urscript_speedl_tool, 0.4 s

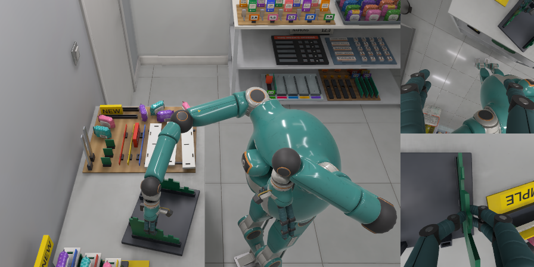R -208 1432 830, -5 98 -18, -22 -18 -96, 0, tips 0 -9 144, 12 8 146, -12 8 146. L 204 1020 642, 0 100 0, -40 0 92, 126, tips 0 75 145, 12 -74 147, -12 -74 147. Base. Camera 1543, -1 73 69, 100 1 0

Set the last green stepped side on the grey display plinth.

speedl(in_tool([-0.001, -0.009, 0.043, 0.00, 0.00, 0.00]), a=5) # right
rq_move(255) # right
set_thumb([0.000, -0.003, 0.002]) # right
set_index([0.000, 0.000, 0.000]) # right
set_middle([0.000, -0.002, -0.002]) # right
speedl(in_tool([0.000, 0.000, 0.000, 0.00, 0.00, 0.00]), a=5) # left
rq_move(0) # left
set_thumb([0.000, 0.000, 0.000]) # left
set_index([0.000, 0.000, 0.000]) # left
set_middle([0.000, 0.000, 0.000]) # left
set_base([0.000, 0.000, 0.000])
